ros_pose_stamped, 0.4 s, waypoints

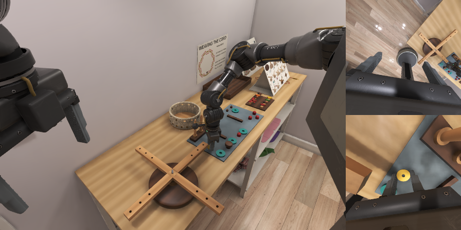R 411 -390 821, 0 0 -100, 38 -93 0, 34. L 587 236 1352, 0 0 -100, 0 -100 0, 110. Camera 367 357 1552, 25 -78 -58, -96 -28 -5
right_pose: {position: {x: 0.4112, y: -0.3900, z: 0.8209}, orientation: {x: 0.981, y: 0.192, z: 0.000, w: 0.000}}
right_gripper: {position: 0.0344}
left_pose: {position: {x: 0.5875, y: 0.2358, z: 1.3517}, orientation: {x: -1.000, y: 0.000, z: 0.000, w: 0.000}}
left_gripper: {position: 0.1100}

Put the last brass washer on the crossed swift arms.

right_pose: {position: {x: 0.4109, y: -0.3850, z: 0.8695}, orientation: {x: 0.980, y: 0.198, z: 0.001, w: 0.001}}
right_gripper: {position: 0.0000}
left_pose: {position: {x: 0.5878, y: 0.2353, z: 1.3517}, orientation: {x: -1.000, y: 0.001, z: 0.000, w: 0.000}}
